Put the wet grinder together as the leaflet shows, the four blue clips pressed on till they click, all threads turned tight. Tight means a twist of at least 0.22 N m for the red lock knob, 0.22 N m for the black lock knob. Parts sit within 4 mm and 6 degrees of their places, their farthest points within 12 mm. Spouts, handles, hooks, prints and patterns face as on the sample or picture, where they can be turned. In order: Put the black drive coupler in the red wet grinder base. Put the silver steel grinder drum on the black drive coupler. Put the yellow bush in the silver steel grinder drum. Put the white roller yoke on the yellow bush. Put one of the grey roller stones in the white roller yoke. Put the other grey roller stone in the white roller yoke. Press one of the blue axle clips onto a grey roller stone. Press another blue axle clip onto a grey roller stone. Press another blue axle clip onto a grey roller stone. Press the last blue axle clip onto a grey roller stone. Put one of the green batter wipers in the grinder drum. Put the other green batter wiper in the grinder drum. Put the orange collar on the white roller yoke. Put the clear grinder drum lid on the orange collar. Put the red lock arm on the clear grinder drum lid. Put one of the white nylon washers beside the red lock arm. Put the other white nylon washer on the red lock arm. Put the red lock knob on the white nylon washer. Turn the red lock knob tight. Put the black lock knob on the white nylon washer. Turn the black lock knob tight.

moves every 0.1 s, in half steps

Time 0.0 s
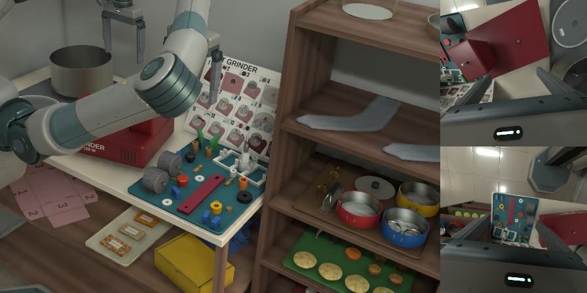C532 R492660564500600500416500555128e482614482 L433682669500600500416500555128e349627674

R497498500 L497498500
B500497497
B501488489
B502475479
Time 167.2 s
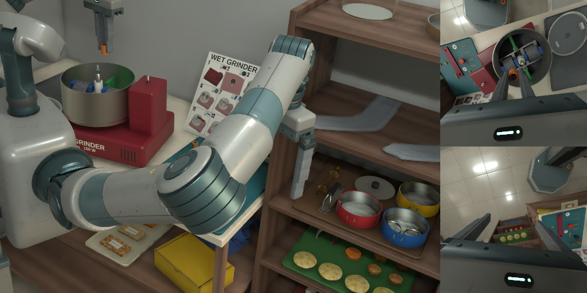C532 R537660474500600500441500581128e500614401 L420669652501600499422501562026e343636661

L469498513e478514499
hold
hold
L497498499
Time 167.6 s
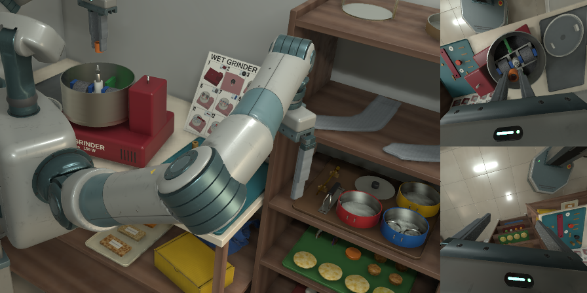C532 R538660474500600500441500581128e500614401 L416669654500600500422500562026e340638661

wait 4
L499500498
hold
hold
L490524502
L483550506
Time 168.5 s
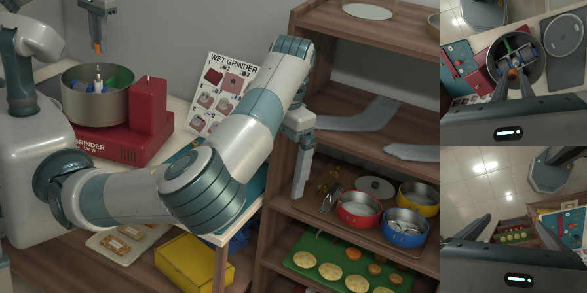C532 R538660474500600500441500581128e500614401 L416671654500600500422500562026e340638661

L483566506
L487566505
L492558503
L497550499
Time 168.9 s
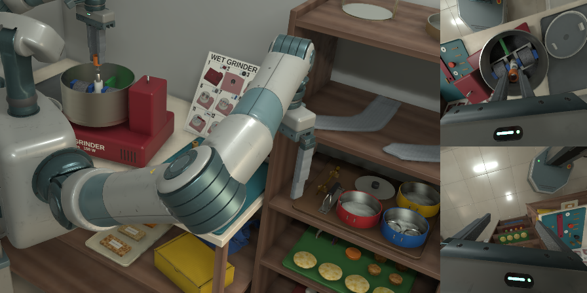C532 R538660474500600500441500581128e500614401 L414682655500600500422500562026e336645662

L499544498
L499542498e490516502
L497542499e487514500
L497544499
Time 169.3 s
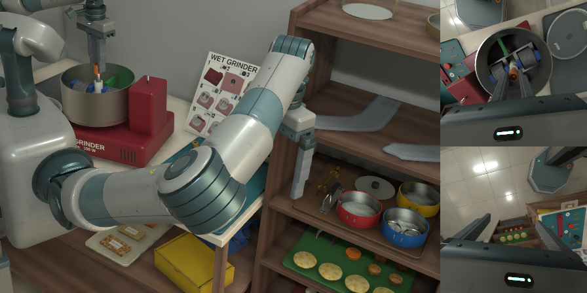C532 R538660474500600500441500581128e500614401 L414689655500600500422500562026e334648663

L499544498
L499540498
L499532498
L499520498
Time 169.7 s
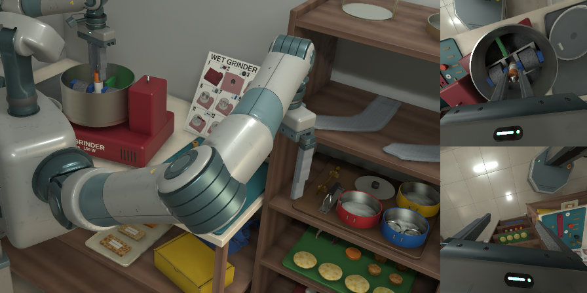C532 R538660474500600500441500581128e500614401 L414696655500600500422500562026e333651663

L499510498
hold
L499504498499500498500
hold
hold
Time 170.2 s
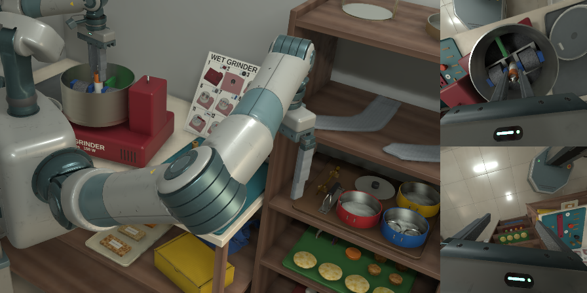C532 R538660474500600500441500581128e500614401 L414696655500600500422500562026e333651663

hold
L499502498500500500511
L499494496
L497460499
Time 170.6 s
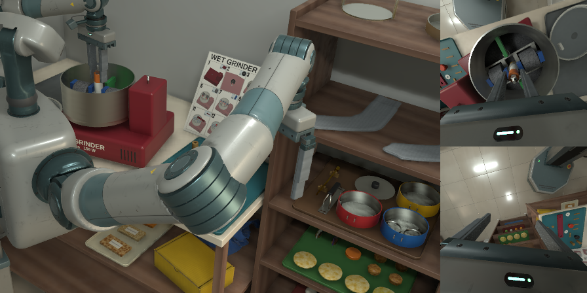C532 R538660474500600500441500581128e500614401 L414697655500600500422500562037e333651663

L495422498499500498500
L493426498
L495454498
hold
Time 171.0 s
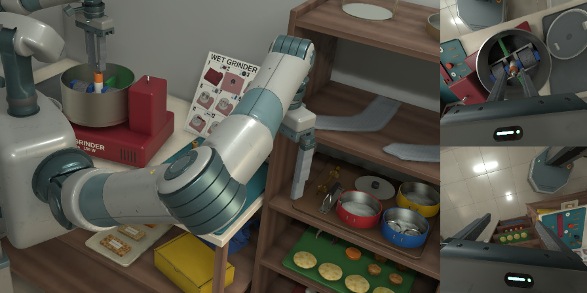C532 R538660474500600500441500581128e500614401 L413687655500600500422501562037e334648663

hold
hold
hold
L496480501502500499505
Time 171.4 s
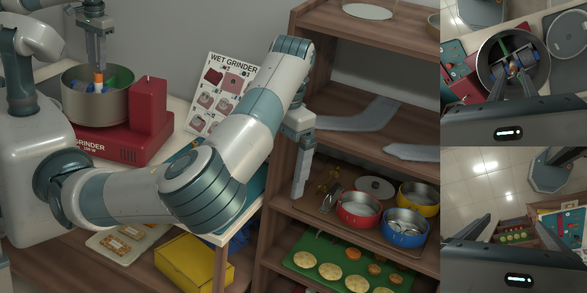C532 R538660474500600500441500581128e500614401 L413686655500600500422500562037e334648663

L490464508503500497495e494486494
L468460529505494490500
L444468550505488485500
L418486574506482481500
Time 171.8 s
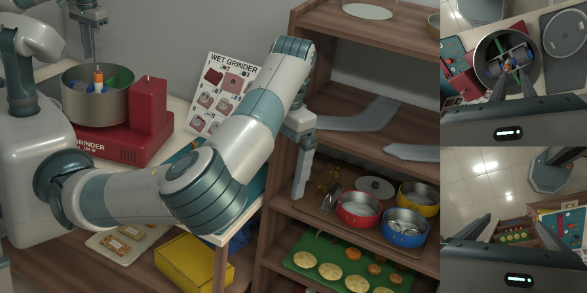C532 R538660474500600500441500581128e500614401 L408680660506600502420503559032e329649661

L405500585508478480500
L400514589509478478500
L397522586510478480500
L394536577507478485500
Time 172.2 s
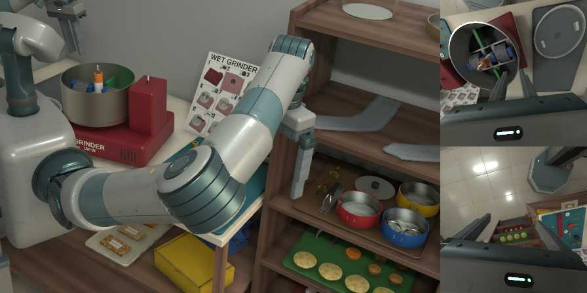C532 R537660474500600500441500581128e500614401 L394682673517598507414511551032e314664656

L392548565503478490500
L394562549499480498500
L398570537497482503500e438562452
L399580526494482506500e439546448
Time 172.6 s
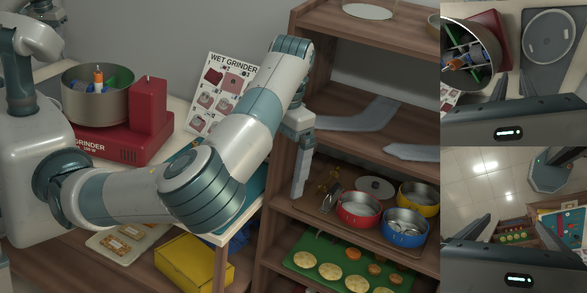C532 R538660474500600500441500581128e500614401 L375693684519598509409514539032e303678649

L397584520493482509500e431530438
L394588517493482509500e425516429
L392586518495482508500e429500428
L389586517495482508500e430482425
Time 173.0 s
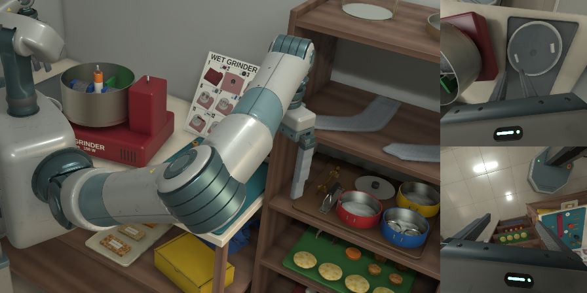C532 R537660474500600500441500581128e500614401 L357708687514599506405511529032e291682638

L389584517493484511500e435466428
Re501498502 L388582515493486511500e443450431
L387580516494488513500e452456439
L384578514496488512500e464472447
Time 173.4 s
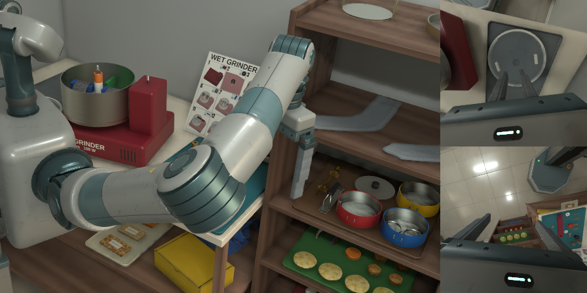C532 R538660474500600500441500581128e500614401 L339722690507600503402506521032e282675627

L384578514496488512500e472488457
L398576512495488510500e483500470
L416574509495490510500e489502481
L446554505
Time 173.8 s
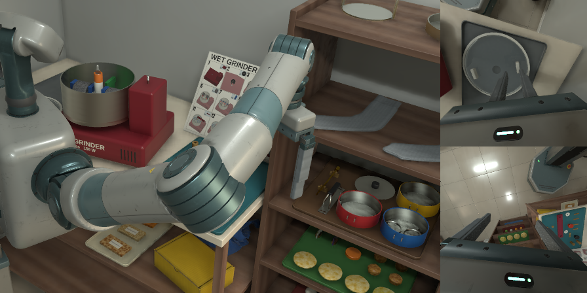C532 R537660474500600500441500581128e500614401 L324734692502600500401502515032e278674621

L471530502
hold
hold
hold
hold
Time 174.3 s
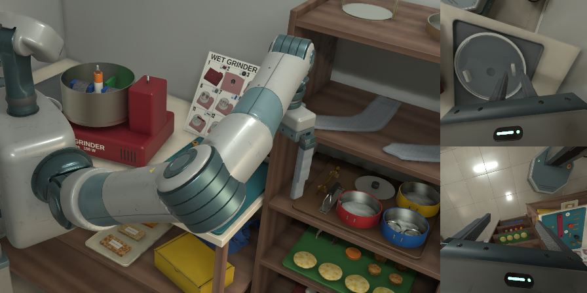C532 R538660474500600500441500581128e500614401 L321738693500600500401500514032e277674620

hold
hold
L501496497
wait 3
L499518496
L499536496
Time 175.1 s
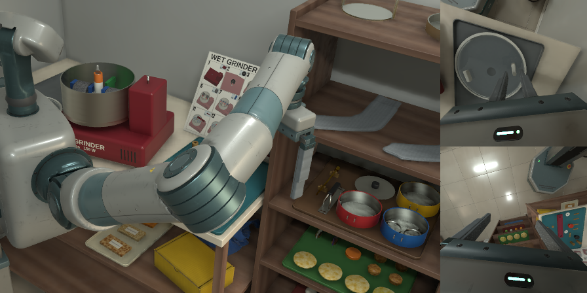C532 R538660474500600500441500581128e500614401 L321738693500600500401500514032e277674620

L499550496
L499550496
L499540498e499510498
L499528498
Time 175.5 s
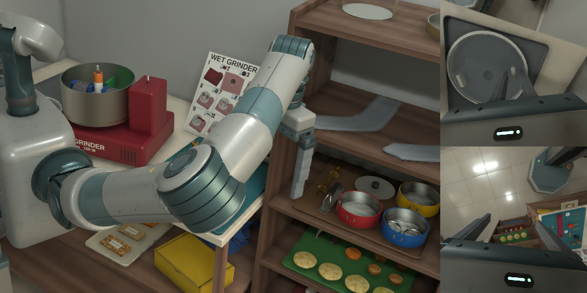C532 R538660474500600500441500581128e500614401 L321746692500600499401500514032e277675620

L499514498
hold
hold
L499498498500500500468
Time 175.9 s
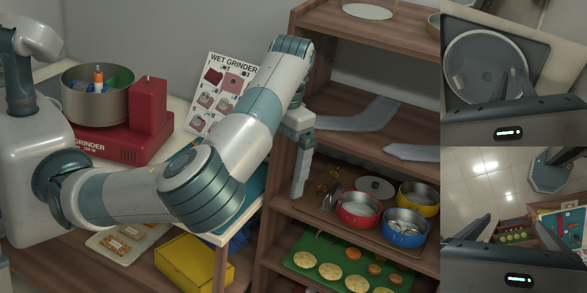C532 R538660474500600500441500581128e500614401 L321749693500600500401500514032e277676620

hold
hold
hold
L499496498
L499486498
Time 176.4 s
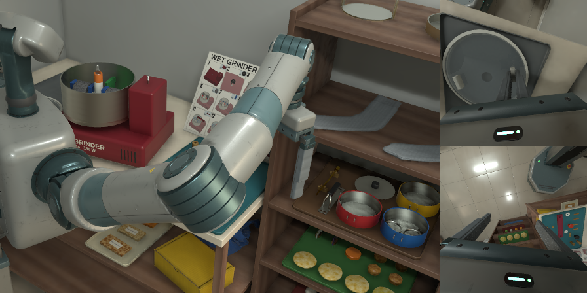C532 R538660474500600500441500581128e500614401 L321748693500600500401500514012e277676620

L499470496
L499434498
L499408498e500494500
L499418498e501496502
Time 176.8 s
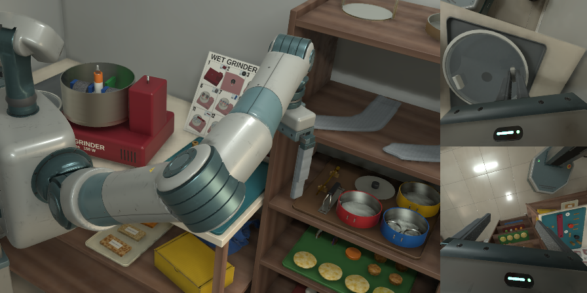C532 R538660474500600500441500581128e500614401 L321741693500600500401500514012e277674620

hold
L499482496
hold
hold
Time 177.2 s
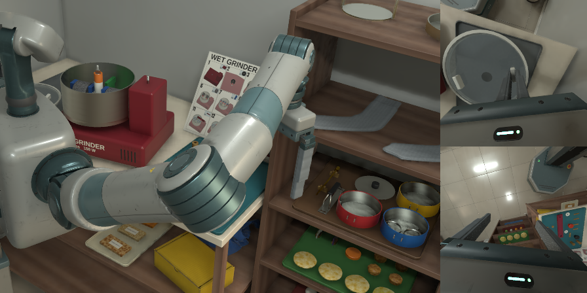C532 R538660474500600500441500581128e500614401 L321735693500600500401500514012e277674620

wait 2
L501496497
L501496497501500497500e499514498
Le503532501
Le503542501
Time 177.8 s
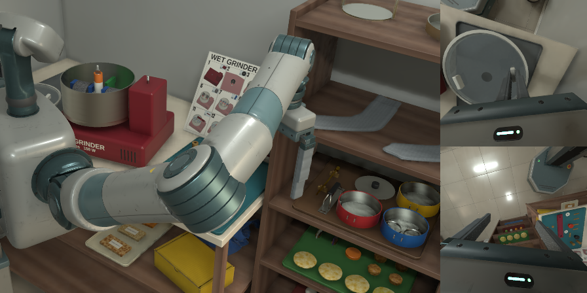C532 R538660474500600500441500581128e500614401 L321735693500600500401500514012e277676620

Le506546506
Le506542504
L499496498e509546507
Le508542505
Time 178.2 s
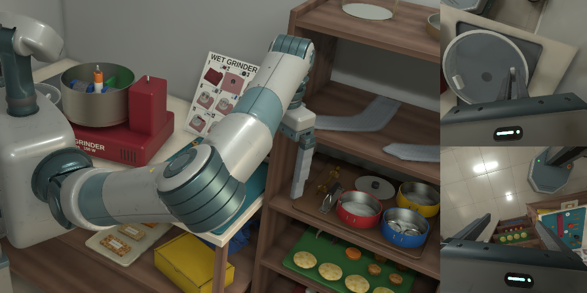C532 R538660474500600500441500581128e500614401 L321735693500600500401500514012e278683621

Le511546507
hold
hold
hold
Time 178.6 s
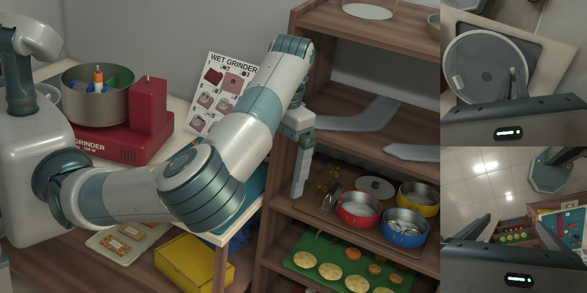C532 R538660474500600500441500581128e500614401 L321735693500600500401500514012e279689621

hold
L511454490499488498500e500474506
L521410482499476498500e496438508
L532376476500468500500e498412513
L535368473500464500500e501408515
